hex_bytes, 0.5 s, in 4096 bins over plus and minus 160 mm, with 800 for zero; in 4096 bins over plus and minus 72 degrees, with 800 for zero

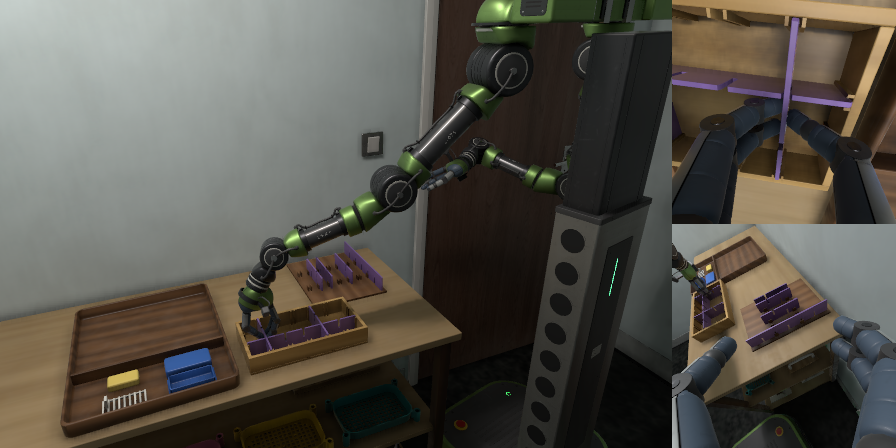R 304 511 1547, -87 48 -13, -4 19 98, 90, tips 0 -54 145, 12 53 147, -12 53 147. L -210 758 1055, 10 99 3, -92 11 -39, 0, tips 0 9 145, 12 -8 146, -12 -8 146. Base. Camera 1592, -1 39 92, 100 2 0

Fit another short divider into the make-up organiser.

800800800800800800489800800800800800800800800800802806808800800800EB580085480B8007A280B8007A880B800800800
